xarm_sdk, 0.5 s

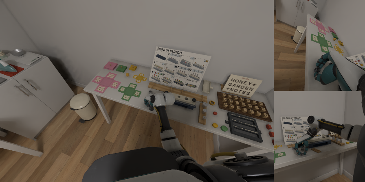R 487 -178 818, 4 2 -100, 86 50 5, 20, tips 15 29 124, 24 63 126, 6 64 125, -10 40 66, -22 39 60. Base. Camera 70 -16 1517, 63 -11 -77, -17 -99 0
arm.set_servo_cartesian([487.3, -177.5, 818.2, 177.3, 0.0, 120.0])
arm.set_gripper_position(177)
arm.move_thumb(15.4, 28.7, 124.1)
arm.move_index(23.7, 63.5, 125.6)
arm.move_middle(6.1, 64.1, 125.5)
arm.move_ring(-9.9, 40.2, 66.4)
arm.move_little(-21.6, 38.8, 60.0)
base.move(0.0, 0.0, 0.0)

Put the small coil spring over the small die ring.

arm.set_servo_cartesian([487.5, -177.6, 818.5, 177.3, 0.1, 120.0])
arm.set_gripper_position(0)
arm.move_thumb(15.4, 31.2, 124.8)
arm.move_index(24.0, 56.7, 125.5)
arm.move_middle(6.1, 55.7, 125.5)
arm.move_ring(-10.7, 40.2, 65.9)
arm.move_little(-21.4, 38.8, 60.1)
